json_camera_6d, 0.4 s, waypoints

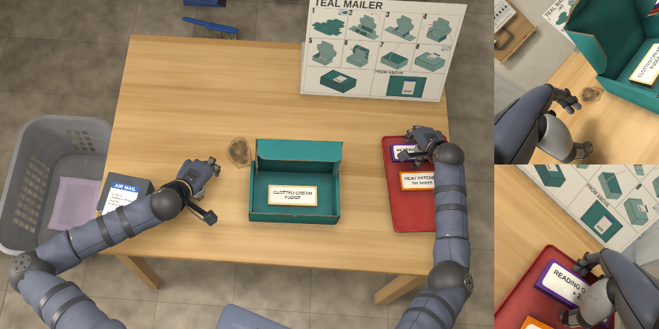R 475 -37 1494, 1 39 92, -3 -92 39, 65, tips 15 6 125, 24 86 125, 6 87 125, -10 40 66, -21 39 59. L -104 50 1357, 9 24 97, -45 87 -18, 55, tips 15 -12 124, 24 -81 125, 6 -82 125, -10 -40 66, -22 -39 60. Base. Camera 2124, -1 -39 -92
{"right": {"position": [0.475, -0.037, 1.494], "rotation": [-1.000, 0.027, -0.003, -0.026, -0.920, 0.391], "gripper": 0.065, "thumb": [0.015, 0.006, 0.125], "index": [0.024, 0.086, 0.125], "middle": [0.006, 0.087, 0.125], "ring": [-0.010, 0.040, 0.066], "little": [-0.021, 0.039, 0.059]}, "left": {"position": [-0.104, 0.050, 1.357], "rotation": [0.888, 0.420, -0.185, -0.451, 0.874, -0.181], "gripper": 0.055, "thumb": [0.015, -0.012, 0.124], "index": [0.024, -0.081, 0.125], "middle": [0.006, -0.082, 0.125], "ring": [-0.010, -0.040, 0.066], "little": [-0.022, -0.039, 0.060]}, "base": [0.000, 0.000, 0.000]}

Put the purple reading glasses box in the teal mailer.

{"right": {"position": [0.476, -0.037, 1.494], "rotation": [-1.000, 0.028, 0.000, -0.026, -0.920, 0.391], "gripper": 0.044, "thumb": [0.015, 0.015, 0.125], "index": [0.024, 0.074, 0.125], "middle": [0.006, 0.075, 0.125], "ring": [-0.010, 0.040, 0.066], "little": [-0.021, 0.039, 0.059]}, "left": {"position": [-0.104, 0.050, 1.357], "rotation": [0.887, 0.422, -0.185, -0.454, 0.872, -0.185], "gripper": 0.054, "thumb": [0.015, -0.013, 0.124], "index": [0.024, -0.082, 0.125], "middle": [0.006, -0.082, 0.125], "ring": [-0.009, -0.040, 0.065], "little": [-0.021, -0.039, 0.060]}, "base": [0.000, 0.000, 0.000]}
